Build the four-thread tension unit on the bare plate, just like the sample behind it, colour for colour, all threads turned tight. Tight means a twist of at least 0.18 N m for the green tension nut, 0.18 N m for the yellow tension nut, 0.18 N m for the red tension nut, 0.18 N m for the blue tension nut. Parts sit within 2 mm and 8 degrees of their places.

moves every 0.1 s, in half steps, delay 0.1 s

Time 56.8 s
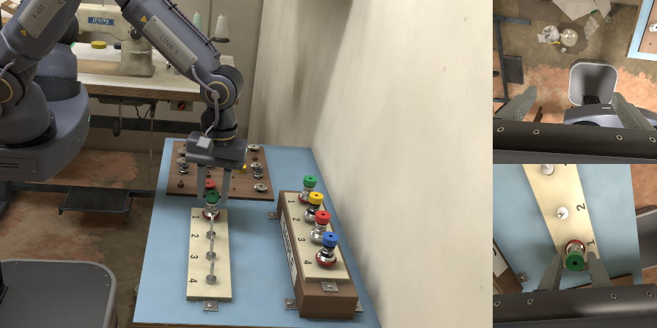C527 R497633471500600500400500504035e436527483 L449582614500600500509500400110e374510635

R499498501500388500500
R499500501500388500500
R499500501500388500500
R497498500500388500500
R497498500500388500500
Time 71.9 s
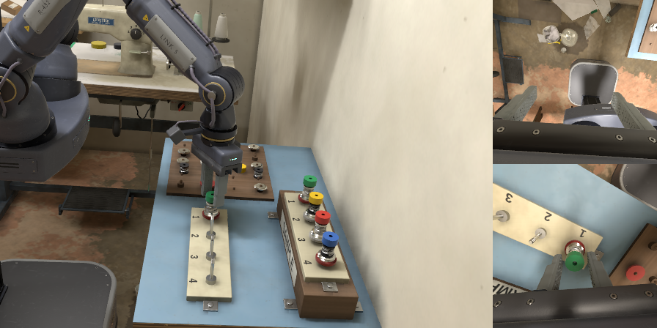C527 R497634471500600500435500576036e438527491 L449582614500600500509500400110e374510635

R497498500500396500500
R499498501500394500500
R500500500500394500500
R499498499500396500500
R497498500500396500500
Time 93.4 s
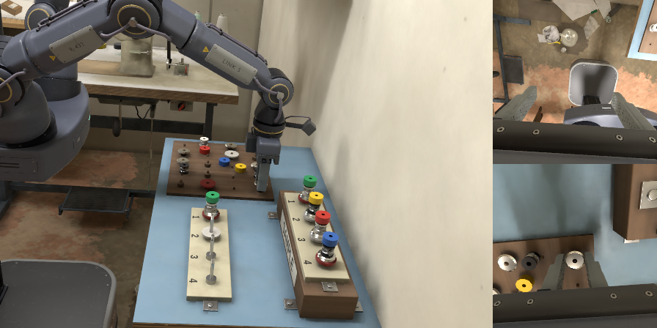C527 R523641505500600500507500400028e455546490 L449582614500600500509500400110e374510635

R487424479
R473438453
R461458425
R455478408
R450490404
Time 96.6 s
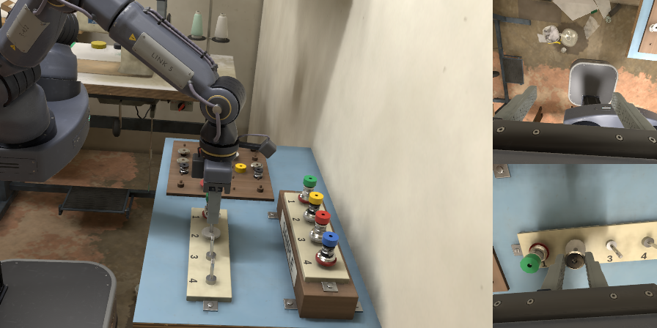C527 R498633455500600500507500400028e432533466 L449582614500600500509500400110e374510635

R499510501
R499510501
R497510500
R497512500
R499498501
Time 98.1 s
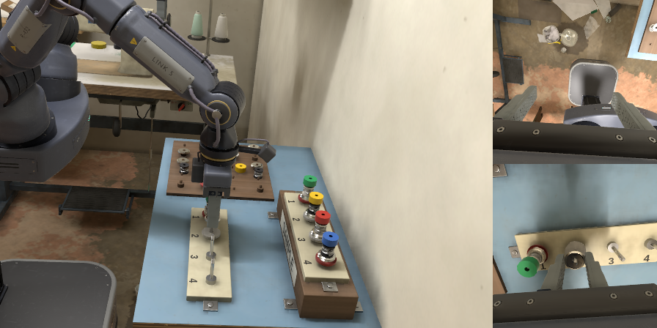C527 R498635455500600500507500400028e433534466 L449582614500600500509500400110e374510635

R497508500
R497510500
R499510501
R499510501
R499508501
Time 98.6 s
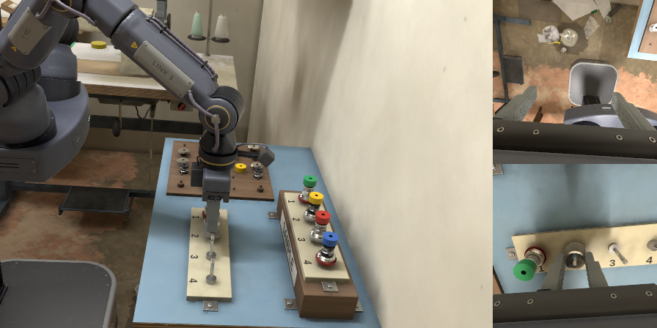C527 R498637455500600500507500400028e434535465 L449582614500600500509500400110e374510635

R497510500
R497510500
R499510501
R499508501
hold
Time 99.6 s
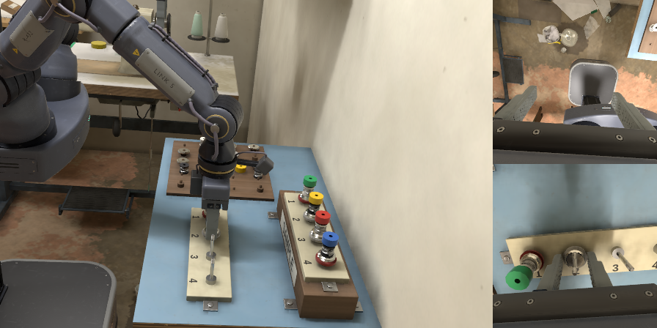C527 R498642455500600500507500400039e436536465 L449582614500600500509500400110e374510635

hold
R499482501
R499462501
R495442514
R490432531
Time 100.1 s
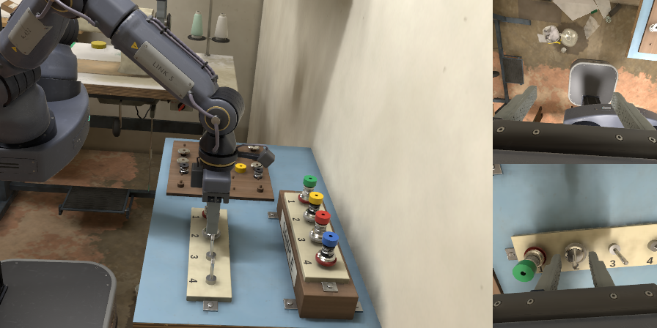C527 R498636455500600500507500400039e434535466 L449582614500600500509500400110e374510635

R483444561
R476468587
R473488601
R472496606
R471498604
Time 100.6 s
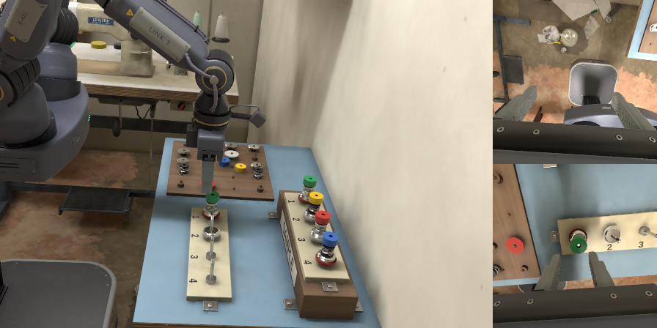C527 R494627472500600500507500400039e428525472 L449582614500600500509500400110e374510635

R469498606
R469498608
R469500608
R471500604500500500500
R472500603
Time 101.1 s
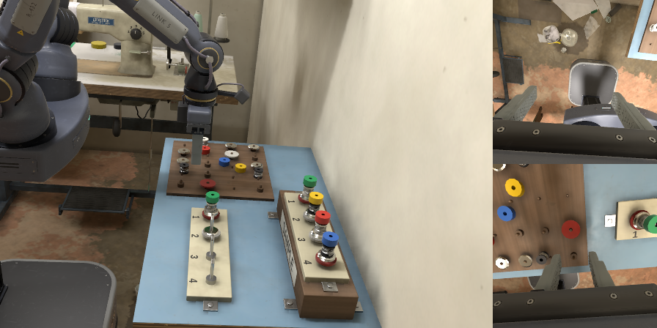C527 R485627504500600500507500400039e426521482 L449582614500600500509500400110e374510635

R472500606
R472500603
R473506598
R473516593e525508540
R478530573
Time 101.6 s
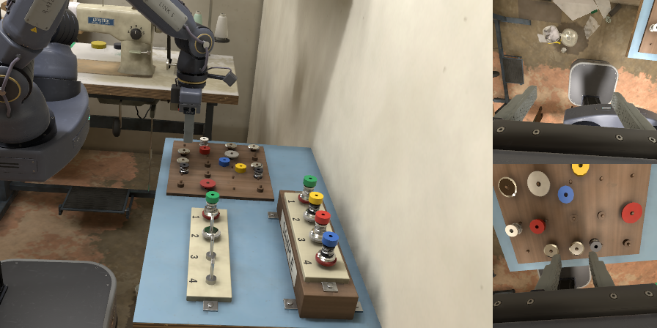C527 R478628531500600500507500400039e430520493 L449582614500600500509500400110e374510635

R485544554
R491546530
R496540510
R497524500
hold
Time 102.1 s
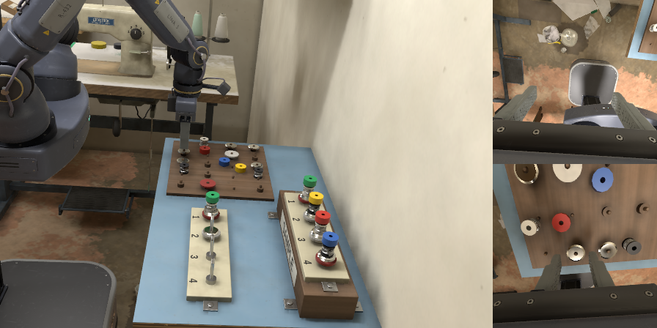C527 R476638541500600500507500400039e437524501 L449582615500600500509500400110e374510635

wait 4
R500498497
hold
hold
R497500500
hold
R497502500
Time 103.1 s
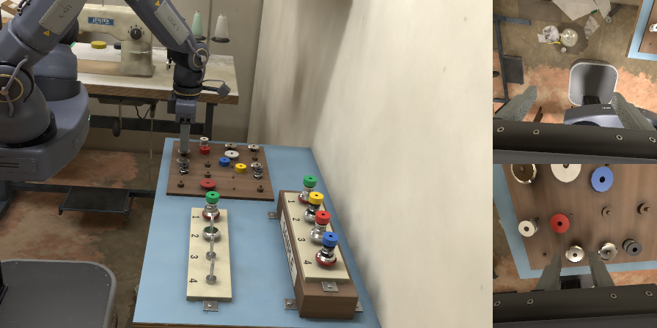C527 R476639541500600500507500400039e438524501 L449582614500600500509500400110e374510635

R499512499
R497520497
R497522497
R499516499
R499508499
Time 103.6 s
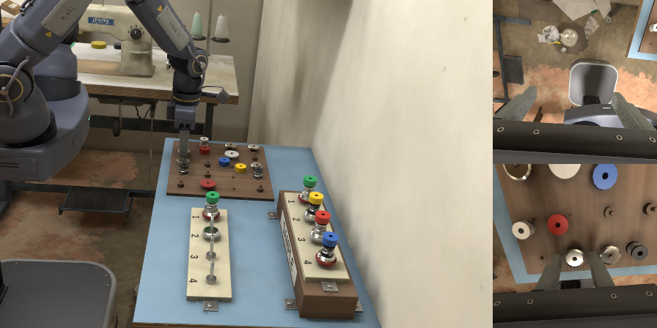C527 R476643540500600500507500400039e440526503 L449582614500600500509500400110e374510635

hold
hold
R499498499500500500484
hold
hold
hold
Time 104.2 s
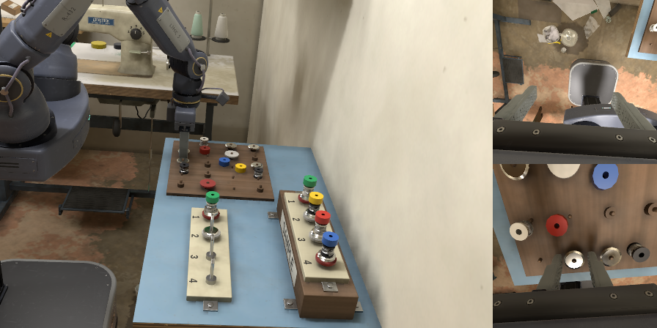C527 R476644540500600500507500400030e440526503 L449582614500600500509500400110e374510635

hold
R499484501
R497464500500500500492
R500440494
R502424483
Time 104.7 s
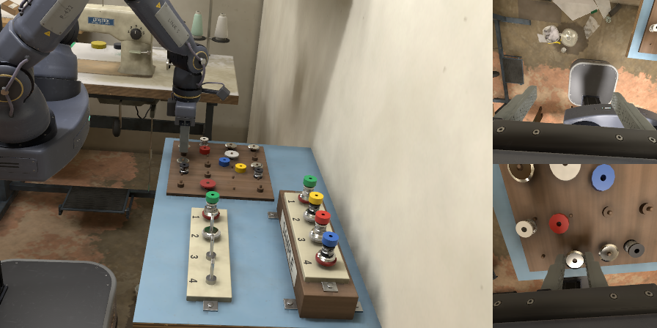C527 R476639540500600500507500400028e438525502 L449582615500600500509500400110e374510635

R509430459
R516452430
R523472409
R525488400
R525496397
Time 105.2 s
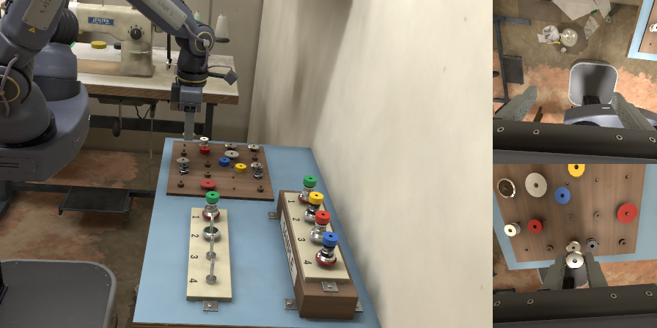C527 R480626524500600500507500400028e429519491 L449582614500600500509500400110e374510635

R525498395
R525498397
R525500397
R525500395
R525500395
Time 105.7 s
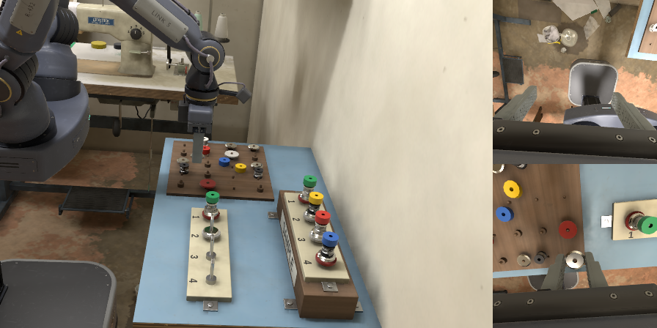C527 R487626496500600500507500400028e426521481 L449582614500600500509500400110e374510635

R525498397
R525498397
R524500399
R524500402
R521504413
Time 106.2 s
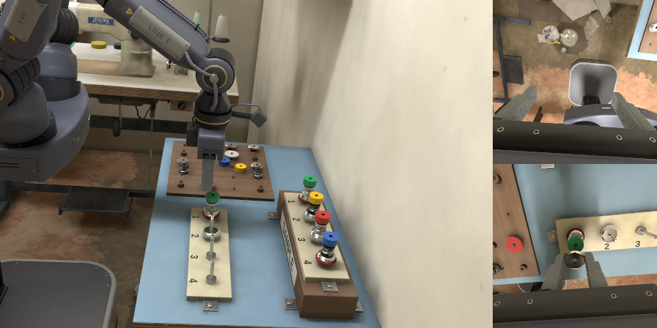C527 R494626469500600500507500400028e428525473 L449582614500600500509500400110e374510635

R519510424
R511518447
R504524476
R500518494
R499508501
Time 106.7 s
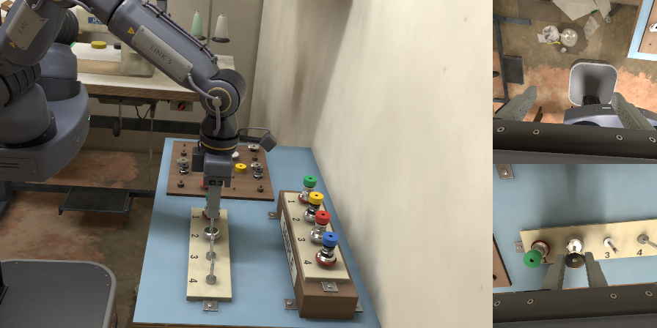C527 R498630454500600500507500400028e432531467 L449582614500600500509500400110e374510635

R499500501
hold
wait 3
R497498503
hold
hold
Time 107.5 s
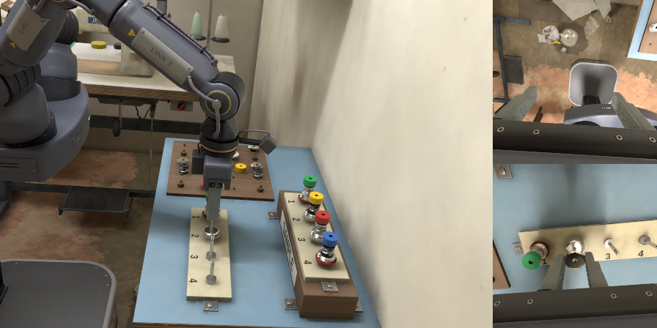C527 R498631455500600500507500400028e432532467 L449582614500600500509500400110e374510635

hold
R499500501
R499502501
R499506501
R497508500
R497510500
R497510500
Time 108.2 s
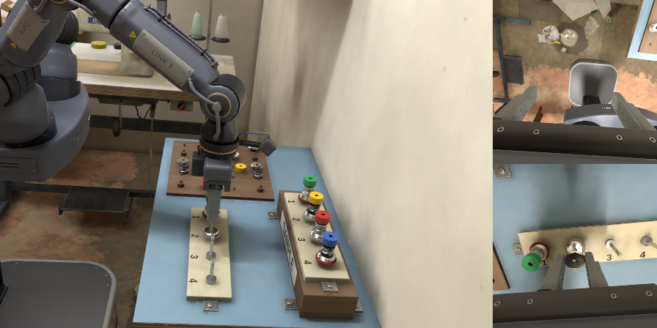C527 R498632455500600500507500400028e433532467 L449582614500600500509500400110e374510635

R499510501e501508493
R499510501
R497510500
R497510500
R499510501
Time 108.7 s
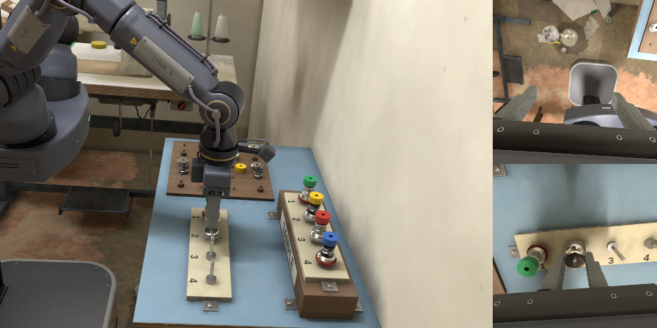C527 R498636455500600500507500400028e433534466 L449582614500600500509500400110e374510635

R499510501
R499510501
R497510500
R497510500
R497508500
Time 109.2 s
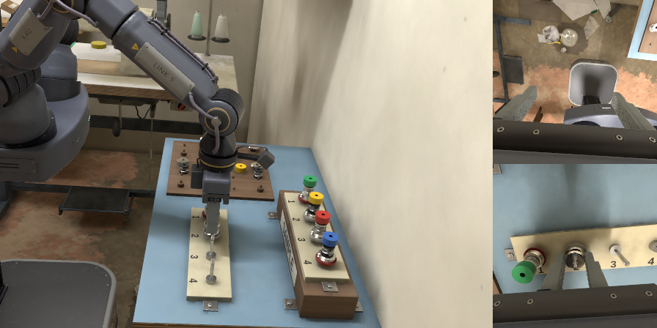C527 R498639455500600500507500400028e435535466 L449582614500600500509500400110e374510635

R499504501
hold
hold
R499498501500500500510
R499498501500500500505
hold
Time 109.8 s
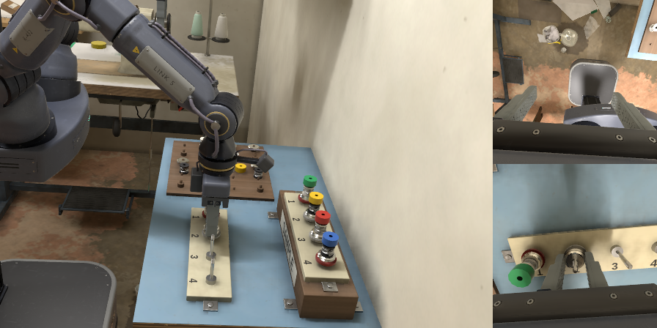C527 R498640455500600500507500400028e435536466 L449582614500600500509500400110e374510635

hold
R497498500
R497480500
R499456501
R505440521499506499500
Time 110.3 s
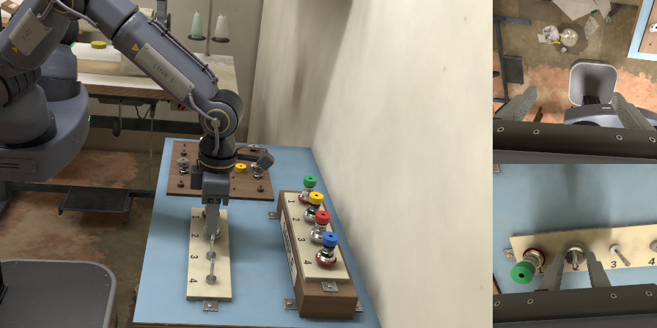C527 R498638455500600500507500400033e435535466 L449582614500600500509500400110e374510635

R514438546500514500500
R525452576500522500500
R534476595500532500500
R536494605500536500500
R536498605500536500500
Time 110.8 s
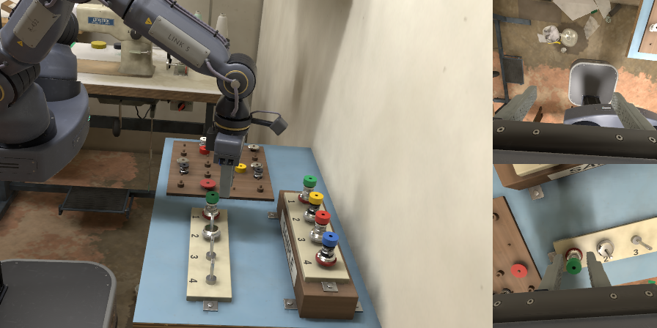C527 R503627469500600500490500400033e435530474 L449582614500600500509500400110e374510635

R536498608500538500500
R537498606500536500500
R537500606501536499500
R536502608501538499500
R534506601500538500500
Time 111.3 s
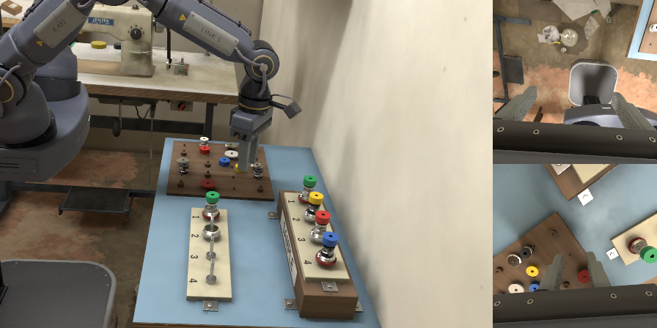C527 R515627500500600500455500411033e444533488 L449582614500600500509500400110e374510635

R533514594500536500500
R526530574501536499500
R519546559501536499500
R508546529499530499500
R502538510500522500500
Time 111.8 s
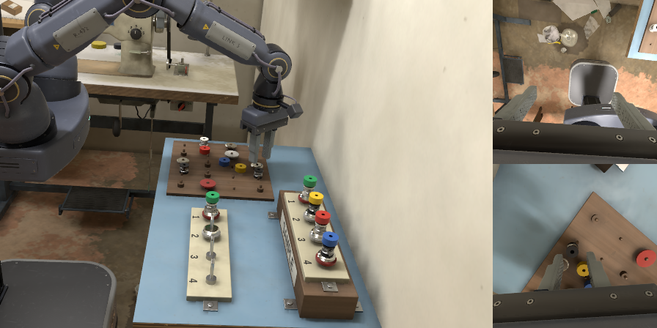C527 R522635521499600500428500431033e453541503 L449582614500600500509500400110e374510635

R499522499501514499500
R498508496
hold
hold
hold
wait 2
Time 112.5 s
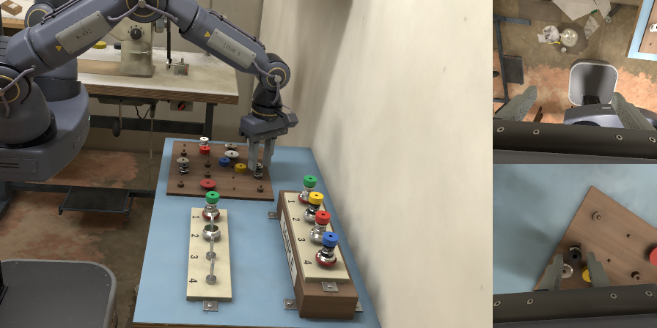C527 R522639521500600500422500437033e455543505 L449582614500600500509500400110e374510635

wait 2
R499510499
R499520499
R499522499
R499514499
R497506500
R497502500
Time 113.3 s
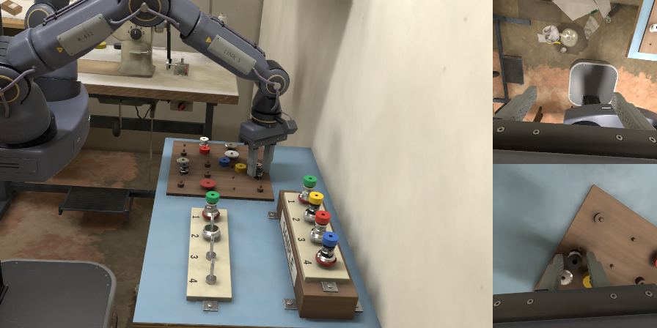C527 R522643521500600500422500437033e456545505 L449582614500600500509500400110e374510635

hold
hold
R499498499500500500482
hold
hold
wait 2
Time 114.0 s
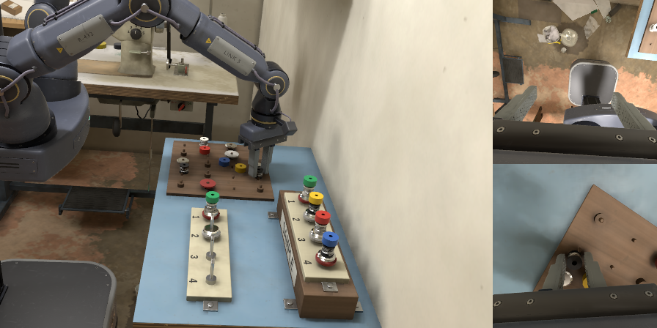C527 R522644521500600500422500437020e456545505 L449582614500600500509500400110e374510635

hold
R497494500
R497476500500500500493
R499452499500498500504
R497428492500486500500
R491418480500470500500
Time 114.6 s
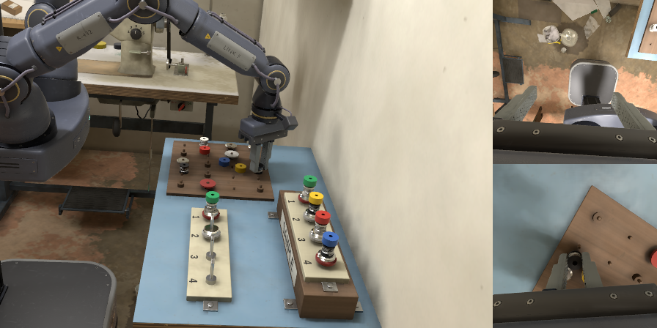C527 R522639521500600500423500437020e455543505 L449582614500600500509500400110e374510635

R480432451500464500500e470464456
R469452422500464500500e467466439
R463476405500464500500
R462490395500462500500
R460498391499462501500
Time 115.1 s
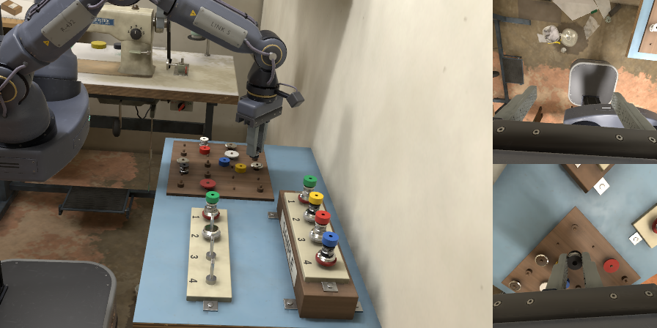C527 R517624506500600500445500416020e446533493 L449582614500600500509500400110e374510635

R460498394499464501500
R460498394500464500500
R460498396500464500500
R460500396500464500500
R462500401500464500500
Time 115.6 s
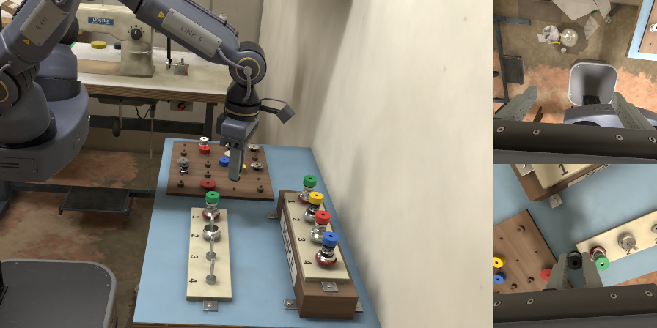C527 R507624480500600500474500404020e436529478 L449582614500600500509500400110e374510635

R463504405499462501500
R471508423499466501500
R482516450500478500500
R489522476
R494516492
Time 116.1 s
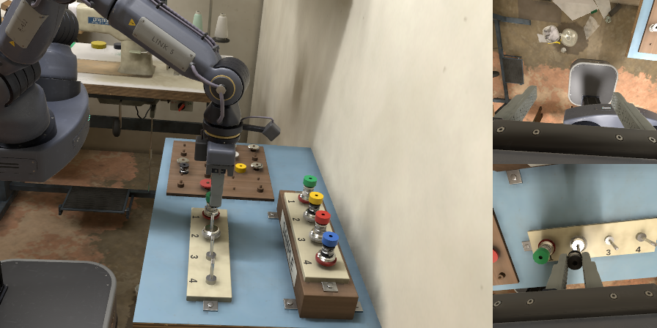C527 R499626455500600500506500400020e431530468 L449582614500600500509500400110e374510635

hold
hold
hold
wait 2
R499498504
hold
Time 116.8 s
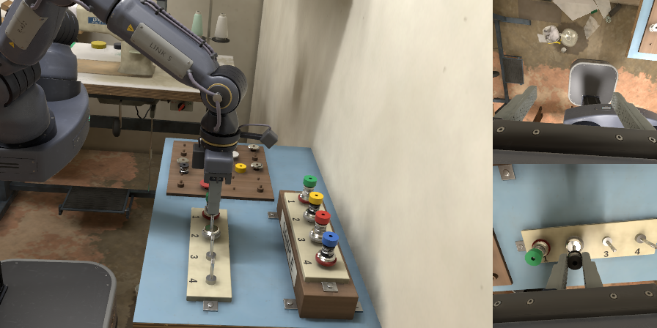C527 R498628454500600500507500400020e431531467 L449582614500600500509500400110e374510635

hold
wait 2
R499502499
R500506500
R499510501
R499510501
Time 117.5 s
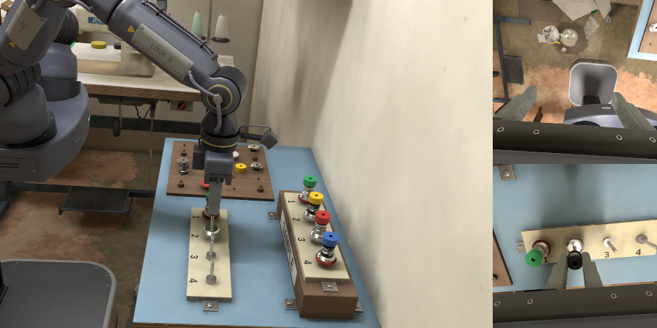C527 R498629455500600500507500400020e431531467 L449582614500600500509500400110e374510635

R497510500
R497510500
R497510500
R499510501
R499510501
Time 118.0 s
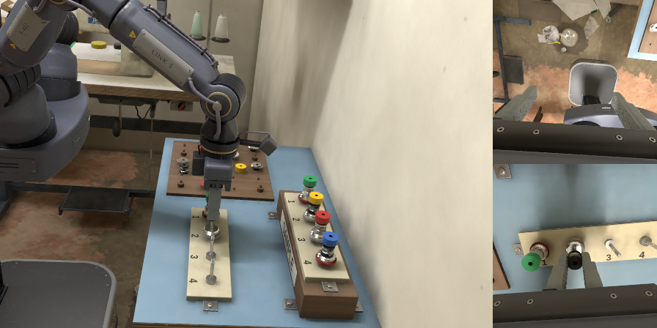C527 R498632455500600500507500400020e433532467 L449582614500600500509500400110e374510635

R499510501
R497508500
R497510500
R499510501
R499510501
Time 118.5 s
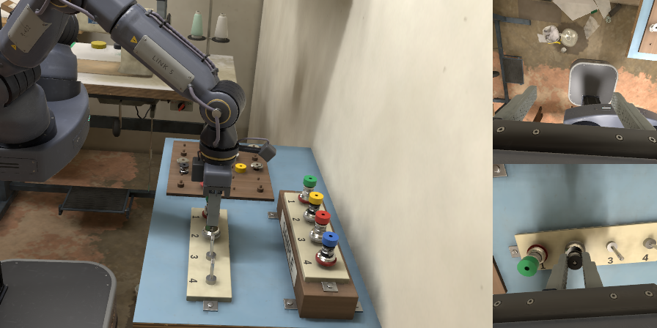C527 R498635455500600500507500400020e434534467 L449582614500600500509500400110e374510635

R499508501
R497506500
hold
hold
hold
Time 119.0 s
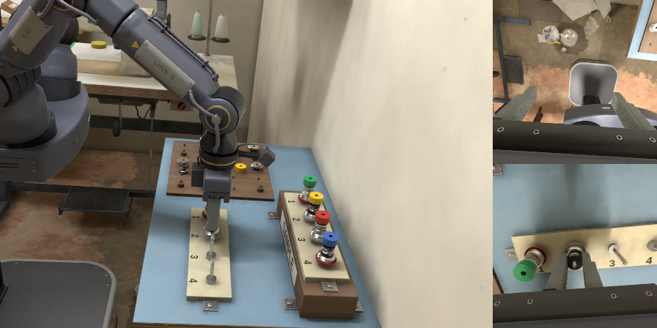C527 R498638455500600500507500400020e435535466 L449582614500600500509500400110e374510635

R499496501500500500517
hold
R499498501
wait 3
R499488501
R499468501
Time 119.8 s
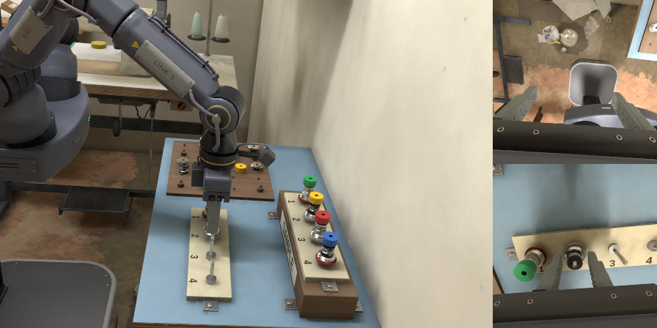C527 R498637455500600500507500400037e435535466 L449582614500600500509500400110e374510635

R503450520
R507450554
R512460583
R516480600
R519492606
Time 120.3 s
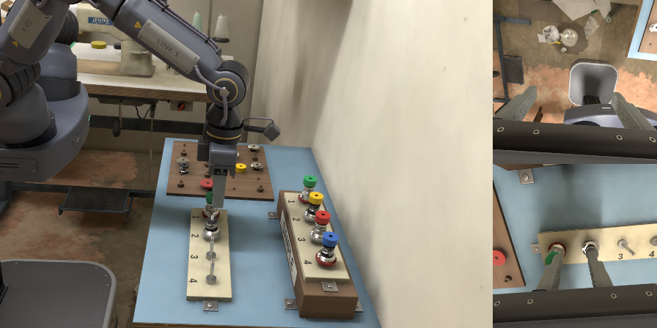C527 R500627465500600500507500400037e432530471 L449582614500600500509500400110e374510635

R519498611
R516500608
R519500611
R519498608e528510540
R519500608
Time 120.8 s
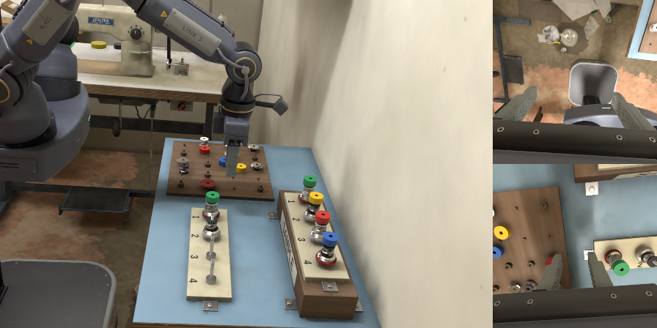C527 R506627494500600500507500400037e438529482 L449582614500600500509500400110e374510635

R517504607
R517512599
R514524584
R509540563
R507548539
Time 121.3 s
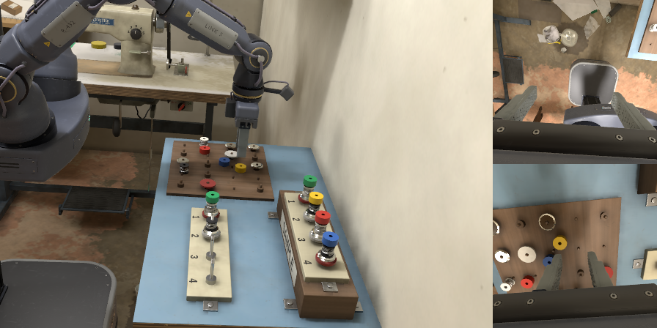C527 R510630520499600500507500400037e447534495 L449582614500600500509500400110e374510635

R502544516
R500528503
hold
R497502500
hold
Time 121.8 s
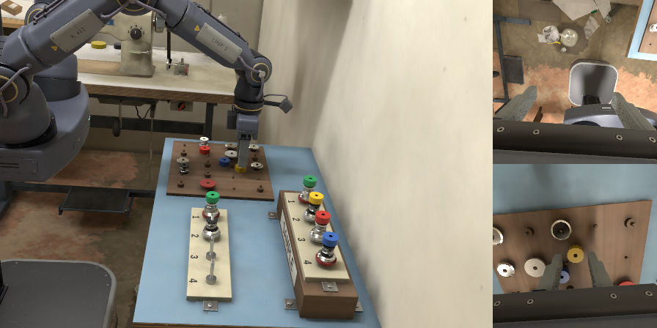C527 R512639526500600500507500400037e451538499 L449582614500600500509500400110e374510635

R499498499
hold
hold
R497498497
hold
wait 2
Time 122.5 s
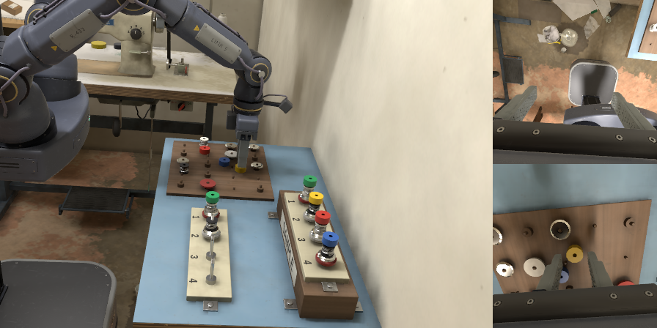C527 R511639525500600500507500400037e451538498 L449582614500600500509500400110e374510635

R499510499
R499520499
R499522499
R500516500
R500508500
hold
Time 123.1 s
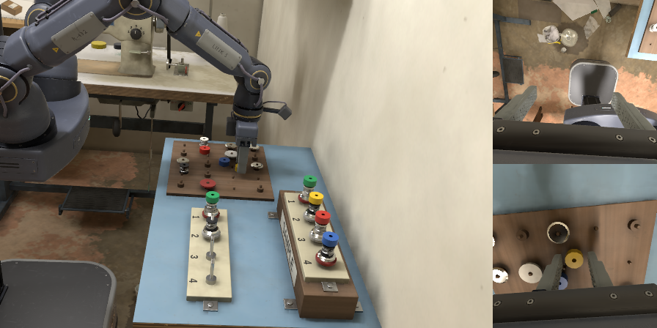C527 R512643525500600500507500400037e452540499 L449582614500600500509500400110e374510635

hold
R497498500
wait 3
R497500500
hold
hold
R497498500
hold
R497498500499500499483
hold
R500498500500500500500
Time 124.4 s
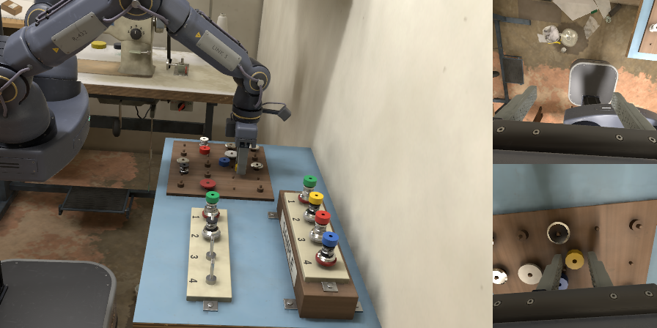C527 R511644525500600500507500400037e452540499 L449582614500600500509500400110e374510635

hold
hold
hold
R497486500
R497464500500500500490
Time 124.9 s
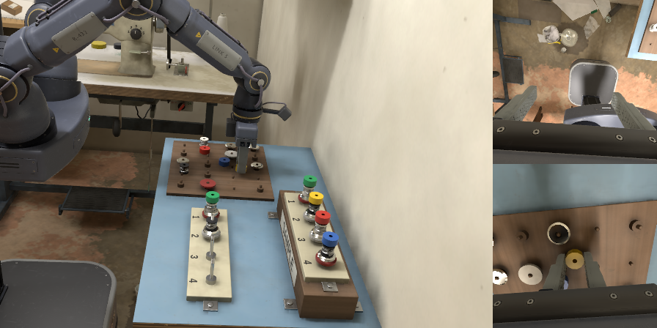C527 R512644526500600500507500400025e453540499 L449582614500600500509500400110e374510635

R496438496
R495418487
R492422465
R487444432
R482466406
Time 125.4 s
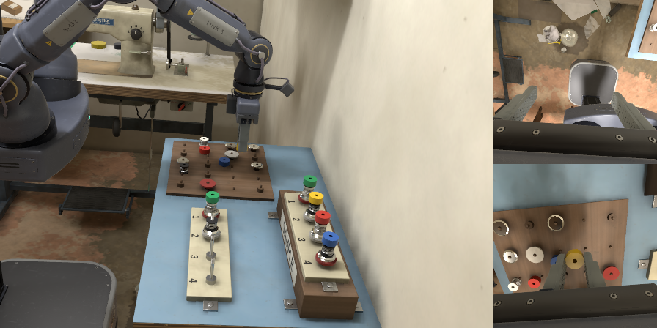C527 R510627520500600500507500400025e446533496 L449582615500600500509500400110e374510635

R477484390
R477496390
R478498386
R478498386
R477498388
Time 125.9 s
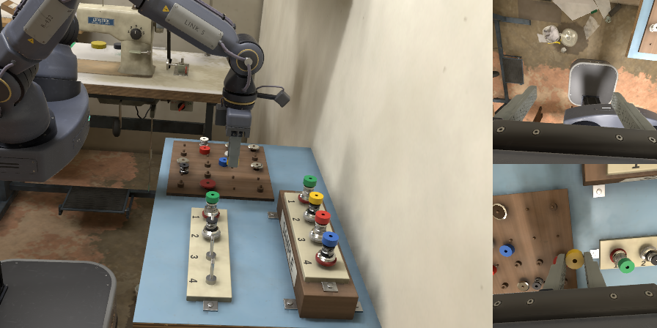C527 R505624491500600500507500400025e437528483 L449582614500600500509500400110e374510635

R475498386
R477500390
R478502395e482508458
R482506409
R485512431
